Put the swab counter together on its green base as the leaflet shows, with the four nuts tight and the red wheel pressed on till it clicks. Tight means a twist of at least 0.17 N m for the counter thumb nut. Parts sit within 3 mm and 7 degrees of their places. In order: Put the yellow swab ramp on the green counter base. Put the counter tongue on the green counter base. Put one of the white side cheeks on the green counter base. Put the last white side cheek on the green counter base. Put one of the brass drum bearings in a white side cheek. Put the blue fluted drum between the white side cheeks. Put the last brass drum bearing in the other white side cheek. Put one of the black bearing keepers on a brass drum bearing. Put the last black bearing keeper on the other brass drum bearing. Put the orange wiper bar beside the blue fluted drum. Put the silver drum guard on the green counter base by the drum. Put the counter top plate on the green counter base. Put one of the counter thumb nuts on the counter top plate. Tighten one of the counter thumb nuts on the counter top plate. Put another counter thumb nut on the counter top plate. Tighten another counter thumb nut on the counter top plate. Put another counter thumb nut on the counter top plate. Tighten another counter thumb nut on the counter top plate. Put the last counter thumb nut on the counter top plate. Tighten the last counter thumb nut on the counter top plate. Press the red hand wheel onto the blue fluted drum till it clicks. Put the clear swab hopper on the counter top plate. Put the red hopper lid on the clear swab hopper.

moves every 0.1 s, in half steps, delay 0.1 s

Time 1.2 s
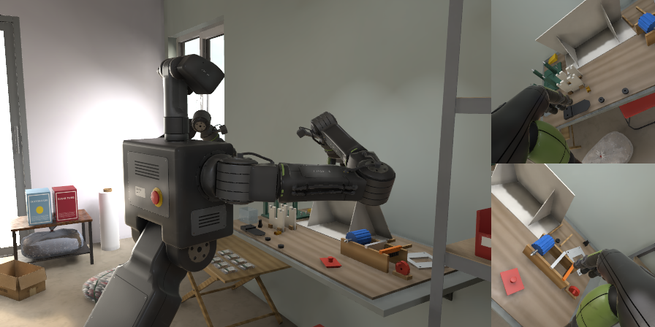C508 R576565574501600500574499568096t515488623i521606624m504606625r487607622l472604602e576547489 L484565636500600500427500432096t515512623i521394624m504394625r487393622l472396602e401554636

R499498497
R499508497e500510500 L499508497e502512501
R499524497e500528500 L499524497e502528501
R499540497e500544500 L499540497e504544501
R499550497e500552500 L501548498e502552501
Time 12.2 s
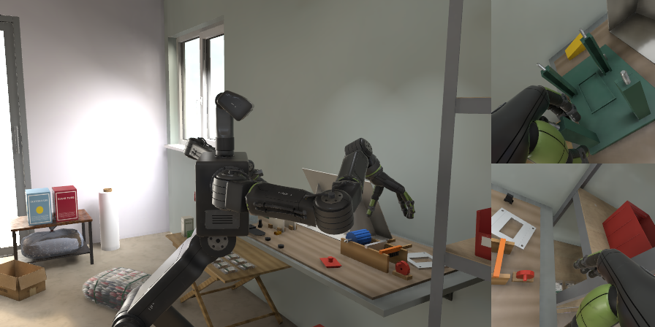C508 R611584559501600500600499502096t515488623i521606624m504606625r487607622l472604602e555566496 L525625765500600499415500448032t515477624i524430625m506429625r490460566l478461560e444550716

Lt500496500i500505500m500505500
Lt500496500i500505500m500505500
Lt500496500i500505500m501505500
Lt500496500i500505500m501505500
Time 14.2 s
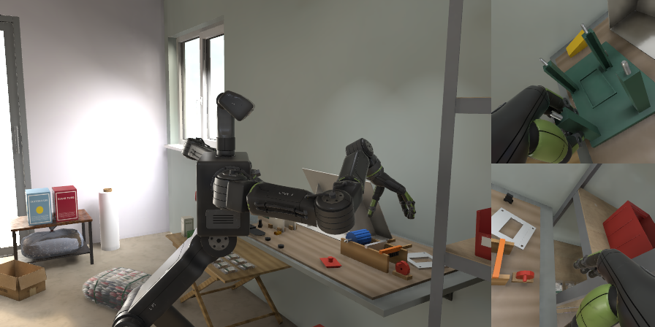C508 R612585559501600500600499502096t515488623i521606624m504606625r487607622l472604602e555566496 L522625765501600500415500448000t518456621i524435627m504455618r490459557l479460552e442551714

L472498501t500484492m501500501r500499499l500499499
L473500499t500487493i492530489r500499499
L473500492t501485492i489529490r500498499
L471500492t501488494i487530490m500504500
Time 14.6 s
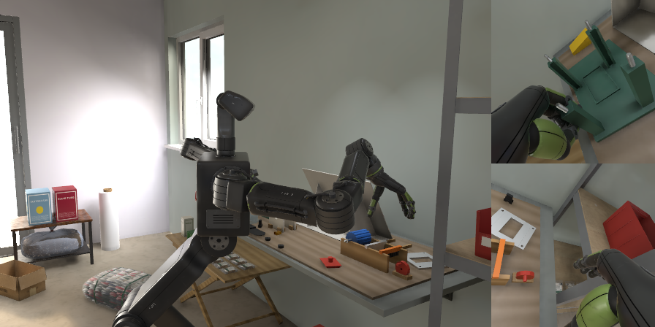C508 R612585560500600500600500502096t515488623i521606624m504606625r487607622l472604602e555566496 L519624766501600500415501447000t517445616i532431628m505456618r490458556l478459551e439550712

L472500496
hold
Lt503487493i492534489m500502500
L480502503501498503500
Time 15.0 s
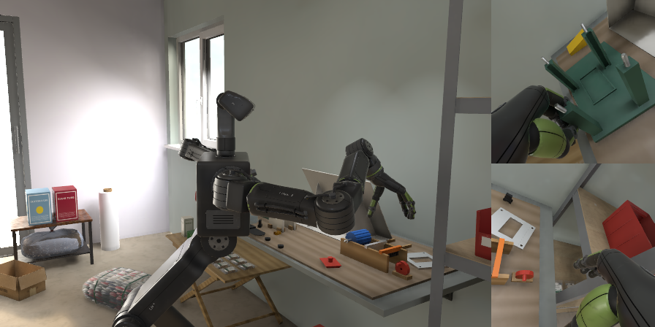C508 R612585559501600500600499502096t515488623i521606624m504606625r487607622l472604602e555566496 L518624764501600500414501449000t516445617i527430628m505459617r490457556l478459551e438551712

hold
hold
L496496499500500500500
hold
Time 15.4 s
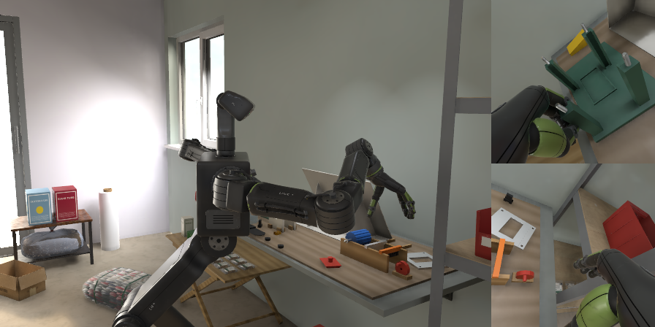C508 R612585559501600500600499502096t515488623i521606624m504606625r487607622l472604602e555566496 L518624765501600500414501449000t517445618i529430628m505459618r490457556l478459551e438552712

L494498498t503485491i491534489m500503500
hold
hold
hold
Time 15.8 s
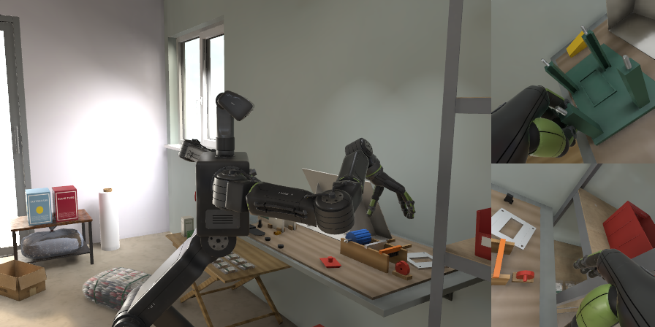C508 R612585560501600500600499502096t515488623i521606624m504606625r487607622l472604602e555566496 L519624765502600499414502449000t514444617i527434629m505460618r490457556l478459551e438552712

Lt505487492
hold
L497496497500500500500
hold
Lm500501499
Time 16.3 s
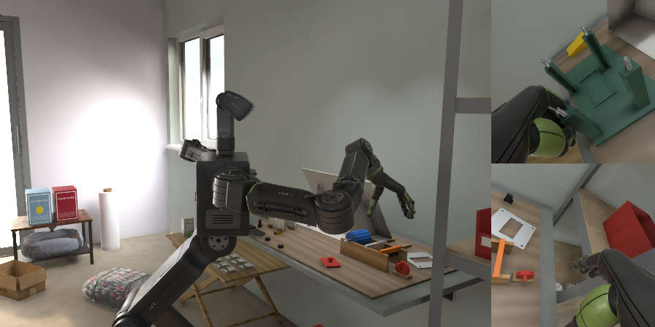C508 R611584560501600500600499502096t515488623i521606624m504606625r487607622l472604602e555566496 L519624765503600499414502450000t514444617i526436628m505460618r490457556l478459551e439552712

Lt506487492i493530488
Lt504492496i496519495
Lt500500499i499503499m499498500
Lt499503501i499498500m498496500
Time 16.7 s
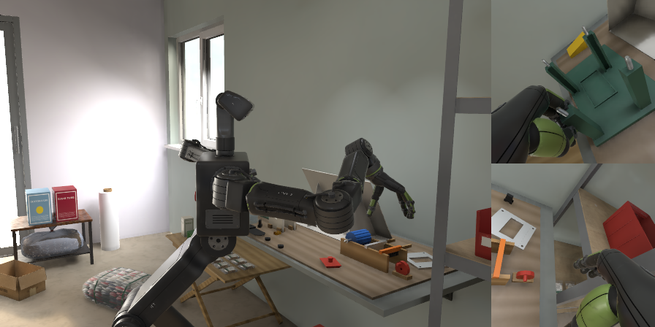C508 R611584560501600500600499502096t515488623i521606624m504606625r487607622l472604602e555566496 L519624765503600499414502450000t516445618i528435628m505460618r490457556l478459551e439553712

Lt500506501i498497499m497494500
Lt501515504i497495499m496488503r500501501l500501501
Lt502534508i496488497m495476506r500501502l501502503
Lt502544509i495491496m497477506r500502506l501502505
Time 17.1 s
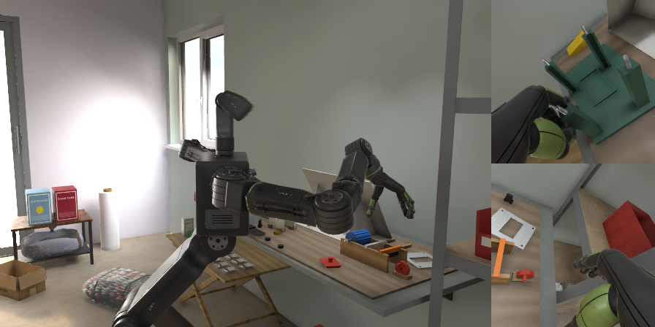C508 R611584559501600500600499502096t515488623i521606624m504606625r487607622l472604602e555566496 L519624765502600499414502449000t515446616i527428628m504455617r490458556l478459551e438552712

Lt502538507i496496496m500479505r500501504
L501498498t501512502i499503499m504488503r500501507
Lt500498500i501505501l500500502
Lr500501503
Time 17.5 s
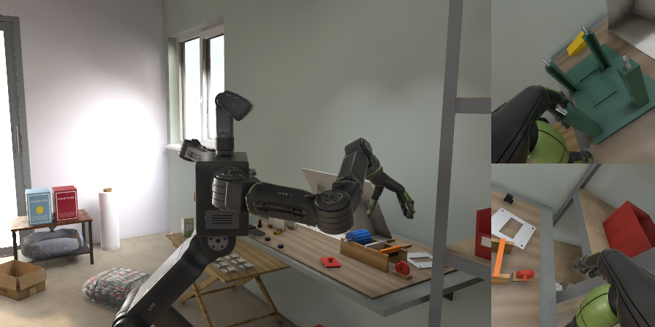C508 R611584559501600500600499502096t515488623i521606624m504606625r487607622l472604602e555566496 L519624764502600499414502449044t517485625i523424624m503429624r490459563l479461556e438552712

Lm502499501r500500502l500500502
L496492499501498503500i500502500l500500502
L484476498502496505500t499499499
L477458500t499499500l500500502
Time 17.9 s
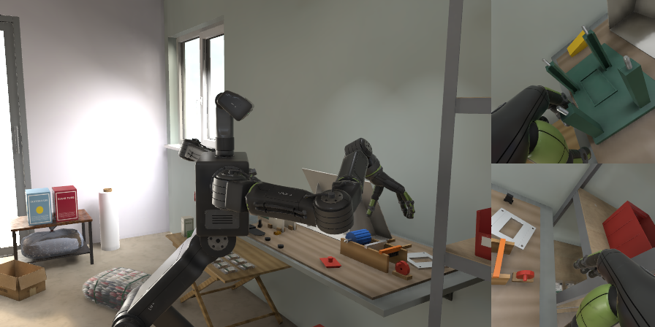C508 R611584560501600500600499502096t515488623i521606624m504606625r487607622l472604602e555566496 L518623765501600500414501449039t516480625i524425626m506427625r490460566l478461558e439552712

L482444498i499505499m501501500
L491436497t499499500i499509499
L498432495i499510499
L502436494i500505499
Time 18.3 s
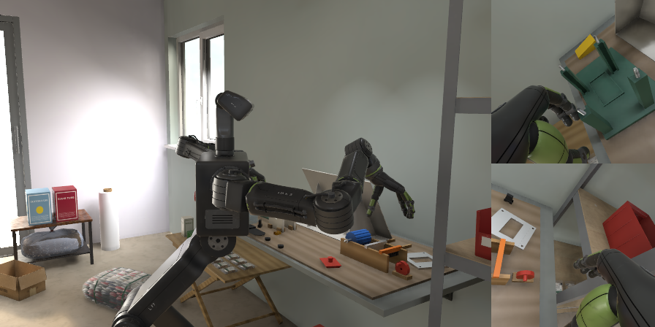C508 R611584560501600500600499502096t515488623i521606624m504606625r487607622l472604602e555566496 L515611765500600500415500447036t515479625i523429625m507428625r490459566l478461560e436548709

L501448496i501500500
L500464500i501497501
L500482500
hold
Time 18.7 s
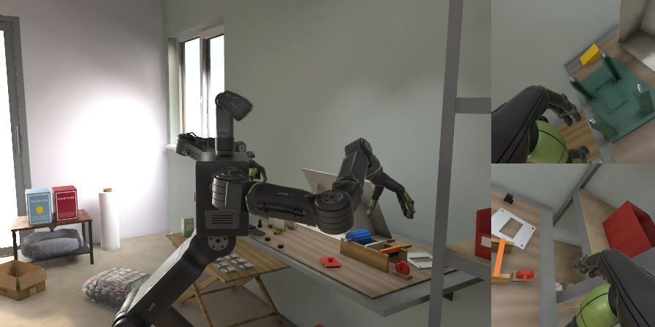C508 R611584559501600500600499502096t515488623i521606624m504606625r487607622l472604602e555566496 L516602765500600500415500448035t515478625i524429625m507428625r490459566l478461560e435545708

hold
L519506494500498500500
L537516492499496502500
L539532493499496502500
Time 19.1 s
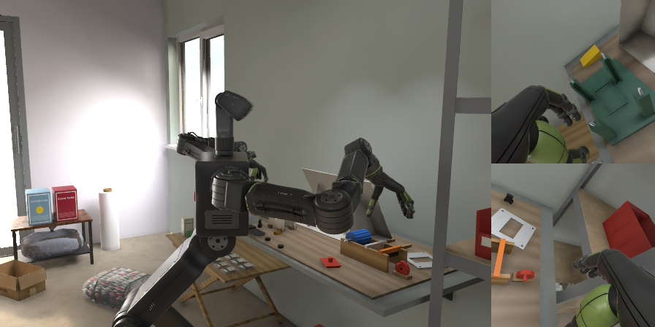C508 R611584559501600500600499502096t515488623i521606624m504606625r487607622l472604602e555566496 L518603764500600500415500447036t515479625i524428626m507428625r490459566l478461560e436545708

L528542493500496500500
L515550495
L503554497
L501556498
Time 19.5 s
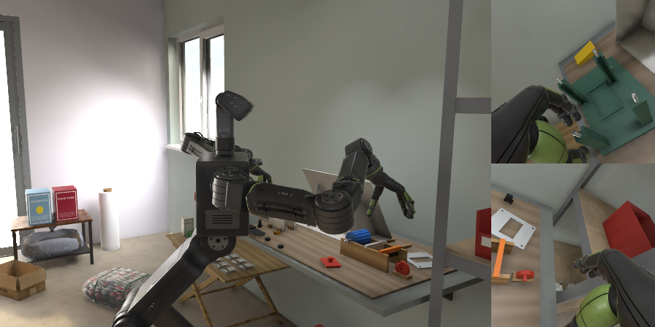C508 R611584559501600500600499502096t515488623i521606624m504606625r487607622l472604602e555566496 L523613763500600499416499445036t515479625i524428626m507428625r490459566l478461560e441544712

L500554500
L500542500
L501528498
L499512497
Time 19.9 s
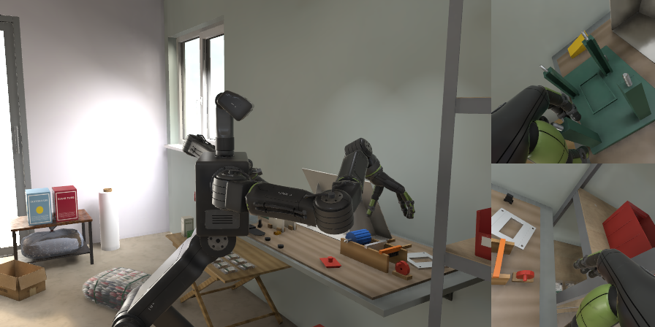C508 R611584560501600500600499502096t515488623i521606624m504606625r487607622l472604602e555566496 L523624764500600499416500445036t515479625i524428626m507428625r490459566l478461560e443547714

hold
hold
Lt500494500i500506500m500505500
hold
Li500507500m500505500
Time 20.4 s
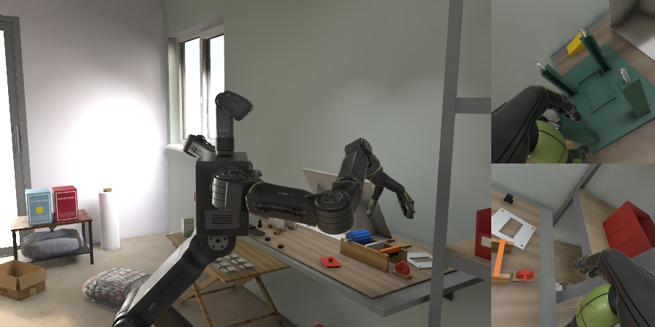C508 R611584559501600500600499502096t515488623i521606624m504606625r487607622l472604602e555566496 L523625764500600500416500445034t515478625i524429626m507429625r490459566l478461560e443547715

Lt500495500i500507500m500505500
Lt500496500i500507500m500505500
Lt500495500i500507499m500505500
Lt500496500i499503499m500505500
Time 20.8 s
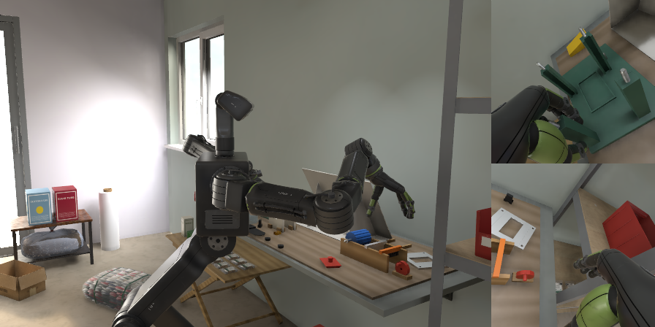C508 R611584559501600500600499502096t515488623i521606624m504606625r487607622l472604602e555566496 L523625764500600500416500445019t515471625i524438626m507436625r490459566l478461560e443547715

Lt500495500i499502499m500505500
Lt500500499m500505500
Lt501485495i499509497m499506497r500500499l501500499
Lt503470487i497517494m499513493r500500497l501500497
Lt505460479i496522491m498519489
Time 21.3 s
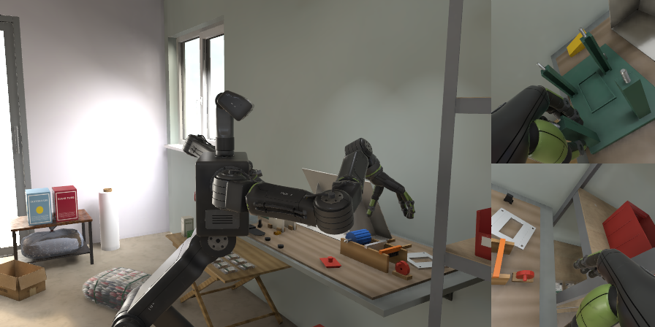C508 R611584559501600500600499502096t515488623i521606624m504606625r487607622l472604602e555566496 L523625764500600500416500445013t515468624i524439626m507440626r490459566l478461560e443547715

Lt505461480r500500497l501500497
Li497522490r500500497l501500497
Li497526488m503500501
Li496521491m501499502r500500497l500500498
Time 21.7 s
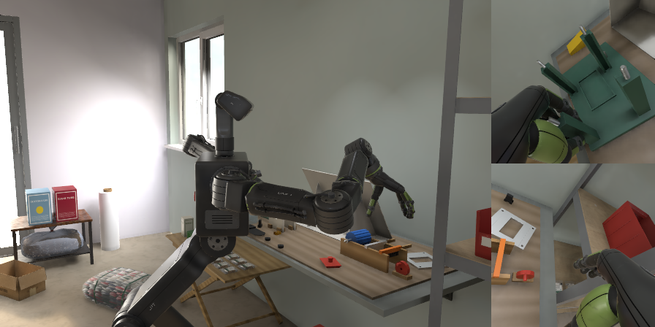C508 R611584560501600500600499502096t515488623i521606624m504606625r487607622l472604602e555566496 L521625764499600500417499445000t519461623i524441625m504457616r490460562l479461556e443547714

L514494490500502500500r500500497l500500498
Li497522490m500502498l500500498
L511496500t505468482i500523490r500499497l500499498
L509496499
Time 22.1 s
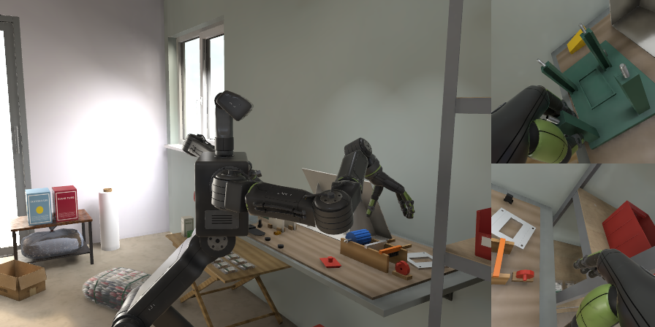C508 R611584559501600500600499502096t515488623i521606624m504606625r487607622l472604602e555566496 L521625763499600500417499444000t516461623i519440625m505454619r490460559l479461553e443546714

L502494494
L495494490501500498500
L490494486t506466482i501526490m500505498r499499499l500499499
L486494480503500499500
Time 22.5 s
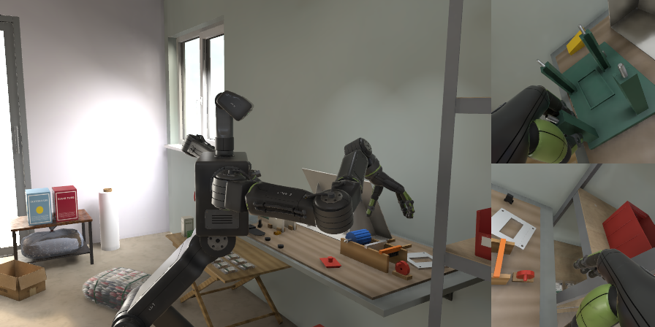C508 R611584560501600500600499502096t515488623i521606624m504606625r487607622l472604602e555566496 L521625763500600499416500445000t515459622i518439626m505453619r491459557l479460552e442547714

L483496477t506469483i500530487m501507497
L486498474t503475485i496531487m501502499r500498499
L485498476t501477487l500499500
L485498477497504501500
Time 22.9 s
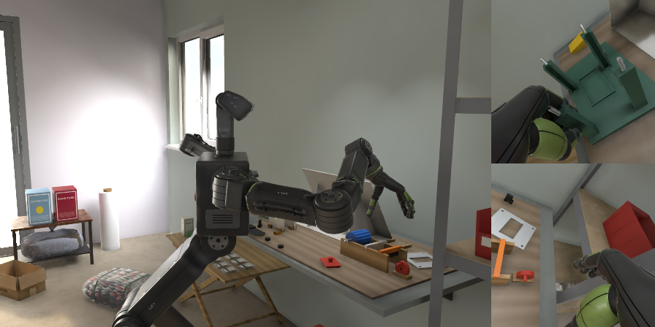C508 R611584560501600500600499502096t515488623i521606624m504606625r487607622l472604602e555566495 L519625762502600501417502444000t519452620i524431628m505459616r490458556l478459551e439545711

L486500480t500480488
L486500480
hold
hold
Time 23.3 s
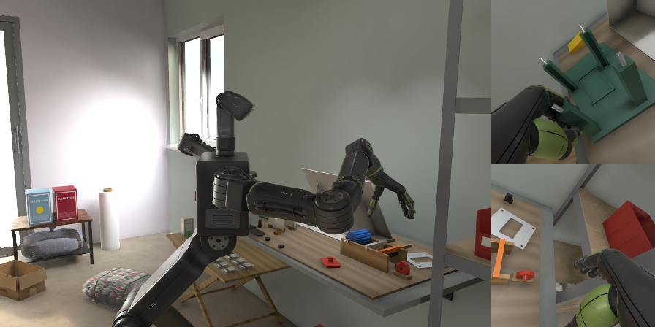C508 R612585559501600500600499502096t515488623i521606624m504606625r487607622l472604602e555567495 L517625760502600501417502444000t521450620i528430628m505458617r490457556l478458551e437545709

hold
L486498486t499482490i491537486
L479498482
L473500482
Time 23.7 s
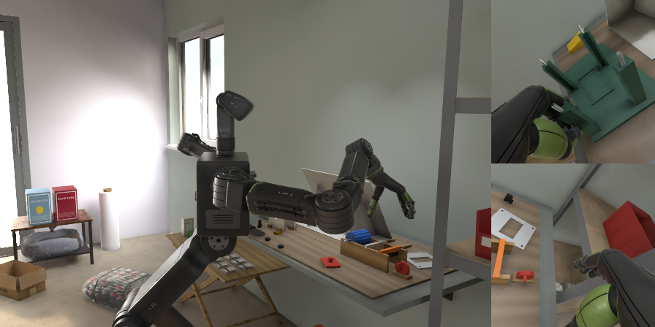C508 R612585560500600500600500502096t515488623i521606624m504606625r487607622l472604602e555566495 L516624759502600501417502445000t520450620i526429628m505458617r490457556l478458551e437545709

L469500485t501477485i494537486
L469500487m500501500
L470500489t501477485
L471498492
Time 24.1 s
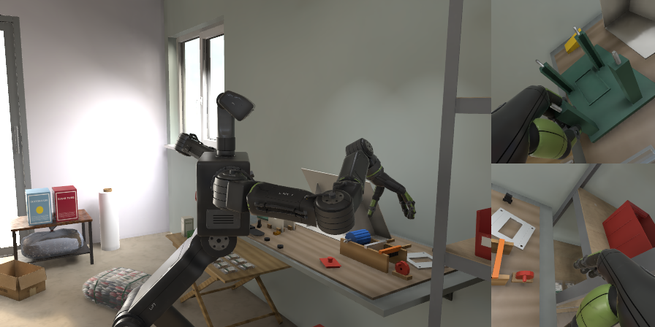C508 R612585559501600500600499502096t515488623i521606624m504606625r487607622l472604602e555566495 L514625757503600500416502445000t519448619i523427628m505459617r490457556l478458551e435545707

L473498492t501479486i496539486
hold
hold
hold
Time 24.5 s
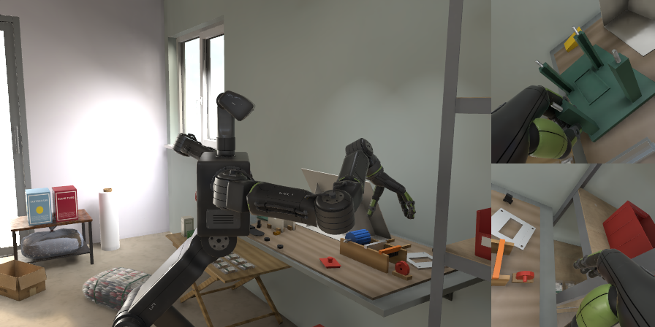C508 R612585560501600500600499502096t515488623i521606624m504606625r487607622l472604602e555566496 L512624756502600500416502445000t520448619i525427629m505459617r490457556l478458551e433545705

hold
L490500498t500489494i498521496
L498500499t499500500i499500500
L504500501t500502500i499497500m500498500
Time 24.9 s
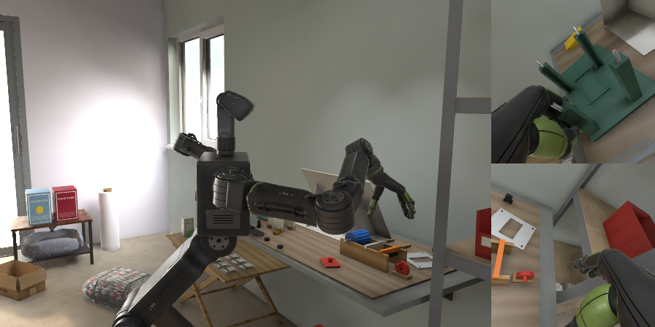C508 R612584559501600500600499502096t515488623i521606624m504606625r487607622l472604602e555566496 L512624756502600500417501445000t521449619i525427629m505459617r490457556l478458551e433545706

L510500502t499504500i499496499m500495501
Lt498513502i499495498m501485504r500501502l500501501
Lt496531504i499488497m501474507r500502505l501502505
Lt495532503i499496497m501477506r500501504l500501503
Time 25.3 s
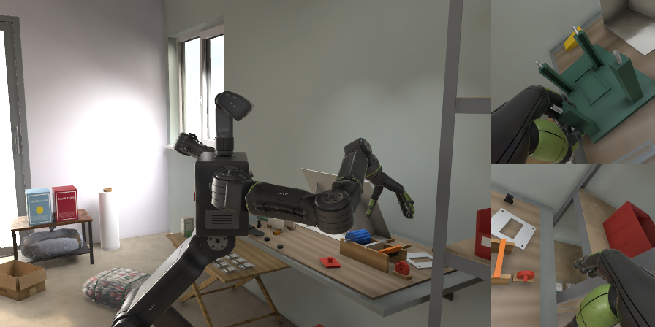C508 R611584560501600500600499502096t515488623i521606624m504606625r487607622l472604602e555566496 L513625757501600500416501445007t520458621i524422627m505450619r490457557l478458552e435545707

Lt496520502i500502498m501480504r500502506l501502505
Lt498507501i500506500m500489502r500501505l500501504
L501496498i500504500
Lm500497501
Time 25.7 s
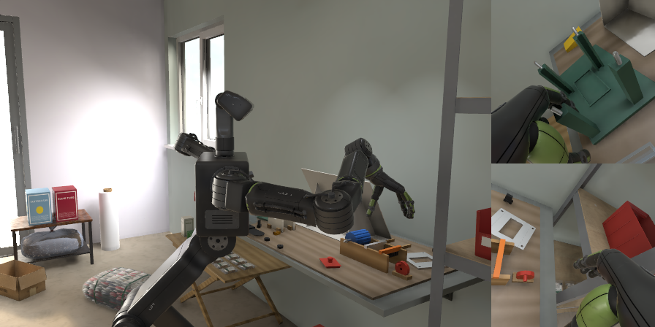C508 R611584559501600500600499502096t515488623i521606624m504606625r487607622l472604602e555566496 L513625757501600500416501445044t515483624i524422625m506426625r490459564l478461558e435545707

Li500502500r500500502l501500501
L501496498l501500501
L501478498
L499460497
L499444497
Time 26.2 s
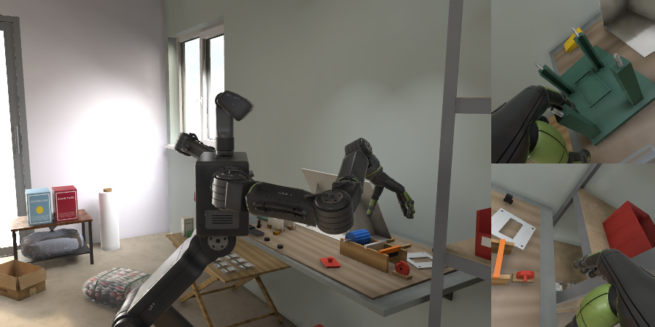C508 R611584560501600500600499502096t515488623i521606624m504606625r487607622l472604602e555566496 L514623757501600500416501445044t515483624i524424625m506424625r490459566l479461559e435544707

L499436497
L501434498
L501436498
L501446498
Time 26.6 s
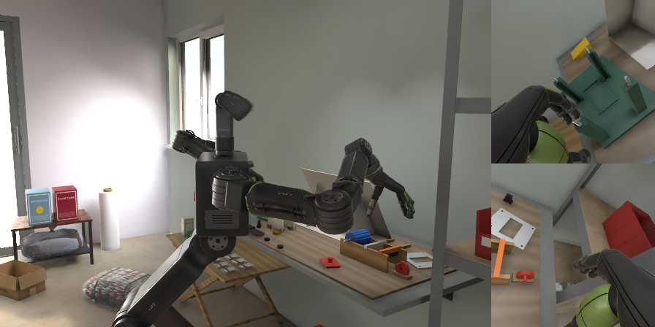C508 R611584559501600500600499502096t515488623i521606624m504606625r487607622l472604602e555566496 L514611757501600500416501445044t515483624i524424625m506424625r490459566l479461559e433541704

L501460498
L501478498
hold
hold
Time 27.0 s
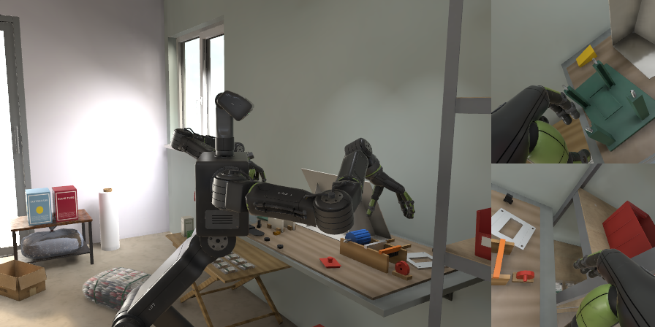C508 R611584559501600500600499502096t515488623i521606624m504606625r487607622l472604602e555566496 L514602757501600500416501445044t515483624i524424625m506424625r490459566l479461559e432539702

L519490505501502503500t500506500i500494500m500494500
L543484516503502503500t500510500i500490500m500490500
L573478526505502504500
L596474535507502505500
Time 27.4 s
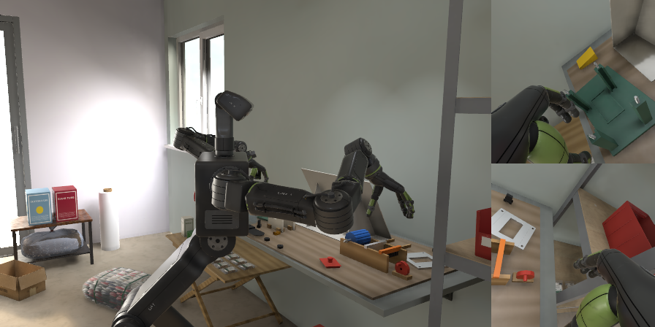C508 R611584559501600500600499502096t515488623i521606624m504606625r487607622l472604602e555566496 L518601758500600501416500446053t515487624i524419625m506419626r490459566l479461559e435538705

L613476541507504505500
L620482543507504505500
L620490543509504503500
L620496543509504503500
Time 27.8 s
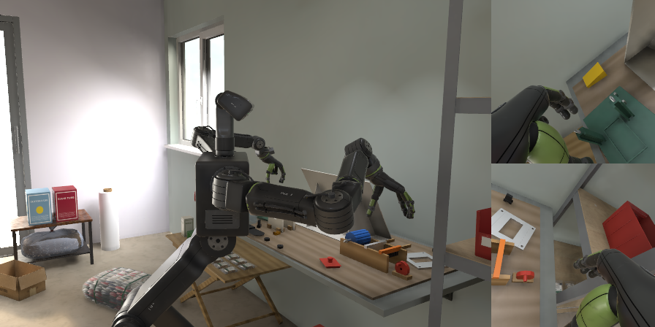C508 R611584560501600500600499502096t515488623i521606624m504606625r487607622l472604602e555566496 L541596767496600505414500448063t515492624i524414625m506414625r490459566l479461559e455539719

L620506545509504503500
L618522545509502503500
L610544542509502503500
L601564538509504503500
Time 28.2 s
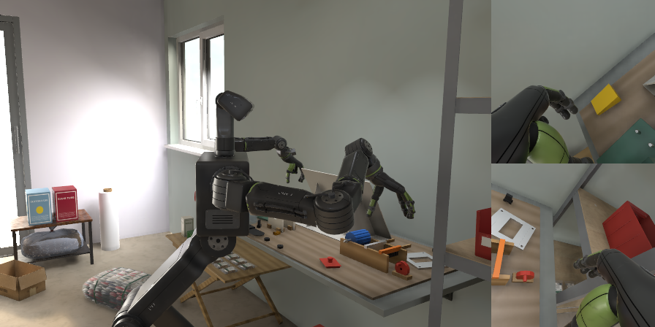C508 R611584559501600500600499502096t515488623i521606624m504606625r487607622l472604602e555566496 L567599777494599511413500450063t515493624i524414625m506414625r490459566l479461559e480552729

L587574531511504504500
L572570524509504503500
L550552516508502501500
L530532511508502501500
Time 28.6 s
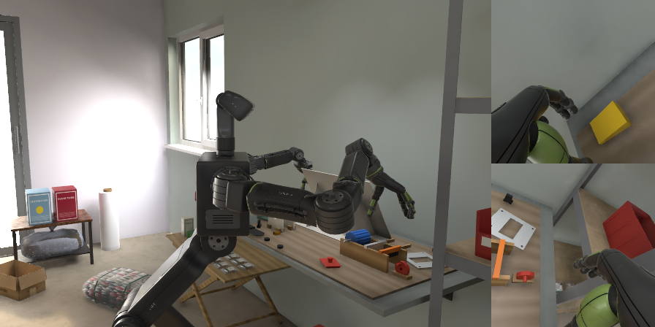C508 R612585560501600500600499502096t515488623i521606624m504606625r487607622l472604602e555566496 L585614785490598515412499452063t515493624i524414625m506414625r490459566l479461559e504573728

L512512507
hold
hold
hold
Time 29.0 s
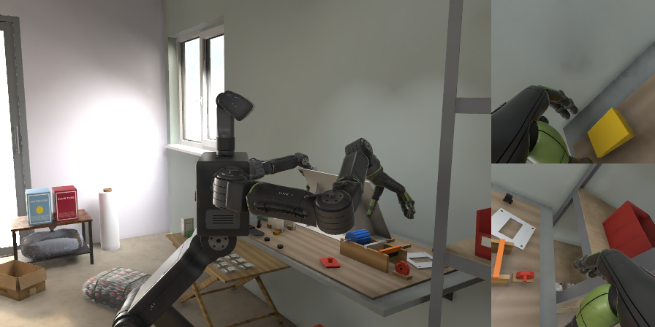C508 R611584559501600500600499502096t515488623i521606624m504606625r487607622l472604602e555566496 L590619786490598518412499453063t515493624i524414625m506414625r490459566l479461559e510576725

hold
hold
L496494499
hold
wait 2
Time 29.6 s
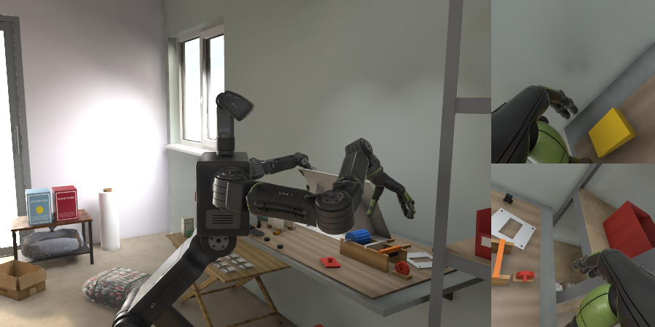C508 R611584559501600500600499502096t515488623i521606624m504606625r487607622l472604602e555566496 L589619787490598519412500453063t515493624i524414625m506414625r490459566l479461559e510576726

L505514487
L513532477
L516548474498500499500e504514495
L515552476e506512496
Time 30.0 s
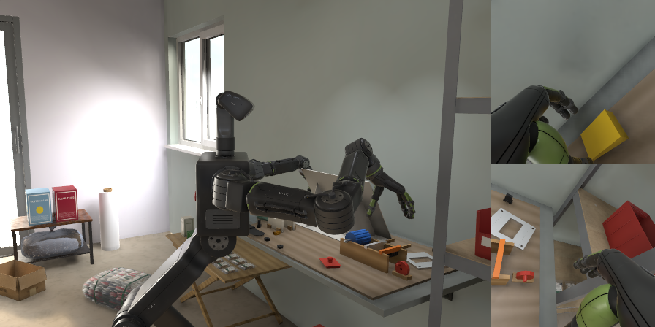C508 R611584559501600500600499502096t515488623i521606624m504606625r487607622l472604602e555566496 L591624784490598519411500453063t515493624i524414625m506414625r490459566l479461559e510578725

L508552484e506518494
L501548492e506520494
L496538499
L498524499
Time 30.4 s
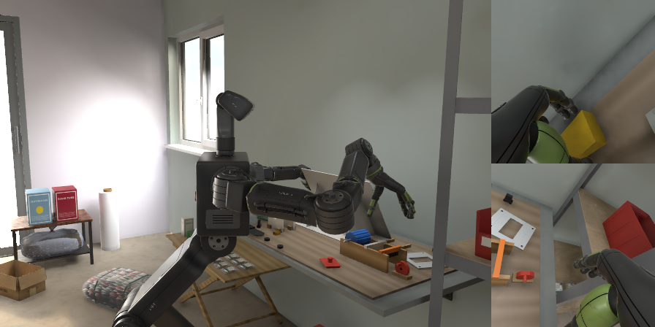C508 R611584559501600500600499502096t515488623i521606624m504606625r487607622l472604602e555566496 L593635781490598518412500453063t515493624i524414625m506414625r490459566l479461559e511581724

L499510497
hold
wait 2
Lt500494500i500505500m500505500
hold
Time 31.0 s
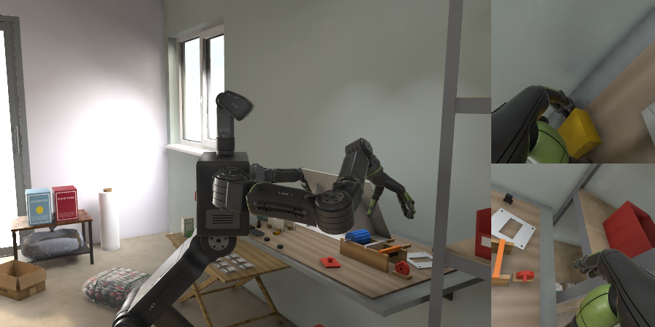C508 R611584559501600500600499502096t515488623i521606624m504606625r487607622l472604602e555566496 L593638781490598518411500453063t515493624i524414625m506414625r490459566l479461559e511582724

Li500505500m500505500
Lt500495500i500505500m500505500
Li500505500m500505500
Lt500496500i500505500m500505500
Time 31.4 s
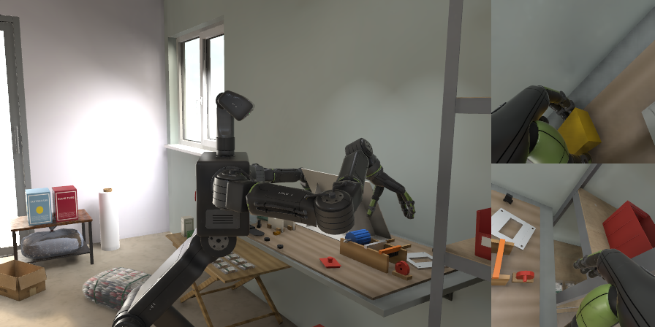C508 R611584559501600500600499502096t515488623i521606624m504606625r487607622l472604602e555566496 L593638781490598518411500453052t515487624i524420625m506420626r490459566l479461559e511582724

Lt500501500i500505500m500502500
Lt501485498i499506499m500507498r500500499l500500499
Lt502469493i499513498m499514496r500500497l500500497
Lt504456485i498519495m499519493
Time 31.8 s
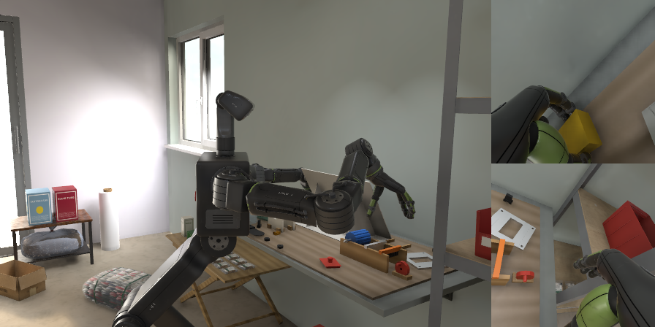C508 R611584559501600500600499502096t515488623i521606624m504606625r487607622l472604602e555566496 L593638781490598518411500453046t515485624i523424625m506424625r490459566l479461559e511582724

Lt504459486r500500497
Lt504458485i498523495m500522493r500500497l501499498
Li498523494l501499498
Lr500500497l501499498
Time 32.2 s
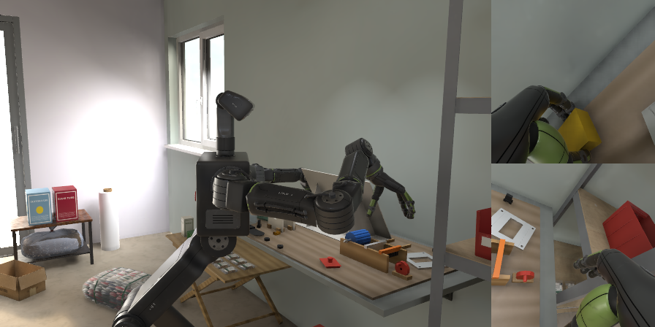C508 R611584559501600500600499502096t515488623i521606624m504606625r487607622l472604602e555566496 L593638781490598518411500453044t516482624i523424625m506424625r490459562l479460556e511582724

Lr500500497l500500498
hold
Lr500499497l500500498
hold
hold
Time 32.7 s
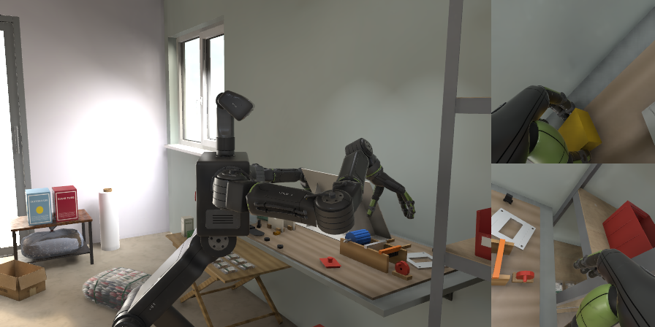C508 R611584559501600500600499502096t515488623i521606624m504606625r487607622l472604602e555566496 L593638781490598518411500453043t516482624i523424625m507424625r490459558l479460553e511582724

Lr499499499l500499499
hold
hold
Lr500499499
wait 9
L498476499
L496452499500502500500
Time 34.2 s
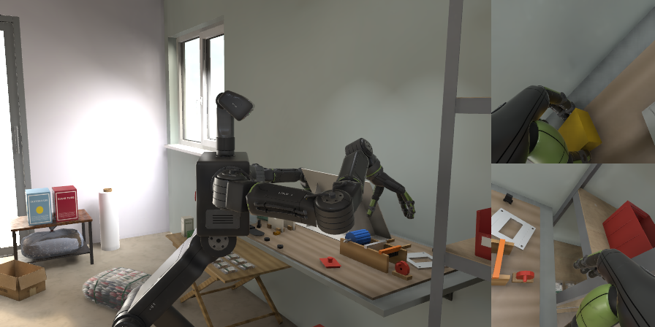C508 R611584559501600500600499502096t515488623i521606624m504606625r487607622l472604602e555566496 L593638781490598518411500453043t516482624i523424625m507424625r490457556l478459551e511582724

L497430497501510498500
L497420497501522498500
L497410497500530500500
L495406496500536500500
